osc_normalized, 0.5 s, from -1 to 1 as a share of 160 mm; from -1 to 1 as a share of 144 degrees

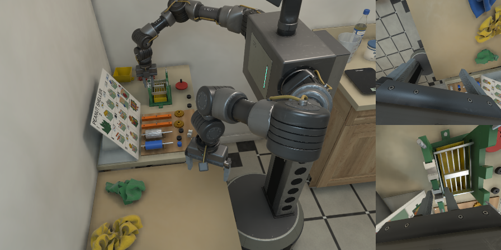R 570 -458 104, 0 0 -100, -100 6 0, 29. L 401 340 313, 0 0 -100, 84 -54 0, 110. Base. Camera 508 874 1059, -7 -71 -70, -99 16 -6

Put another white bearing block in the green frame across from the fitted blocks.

[-0.001, -0.005, 0.258, 0.000, 0.000, 0.000, 0.47, 0.000, 0.000, 0.000, 0.000, 0.000, 0.000, -1.00, 0.000, 0.000, 0.000]
